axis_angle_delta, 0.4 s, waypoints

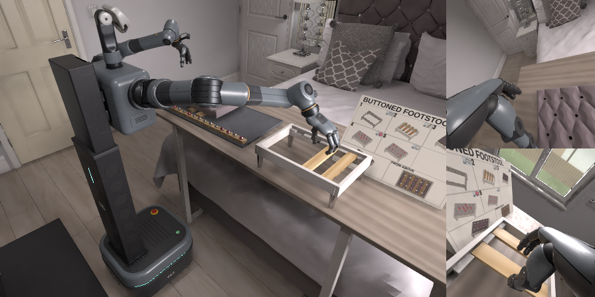R 448 -746 158, 11 0 -99, -1 -100 0, 53, tips 17 12 124, 27 81 125, 6 82 124, -16 81 121. L 568 200 238, -8 -14 -99, -84 -52 14, 96, tips 17 13 122, 29 -106 123, 6 -107 125, -18 -107 121. Base. Camera -467 -1115 767, 59 58 -56, 69 -72 -2

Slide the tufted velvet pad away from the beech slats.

right position: 0.0 0.0 0.0; rotation: 0.78 0.21 0.59 0.1; gripper: 5.3; thumb: 0.0 0.0 0.0; index: 0.0 0.1 0.0; ring: 0.0 0.0 0.0
left position: 1.8 -0.3 -2.9; rotation: -0.23 0.21 0.95 25.6
base: 0.0 0.0 0.0
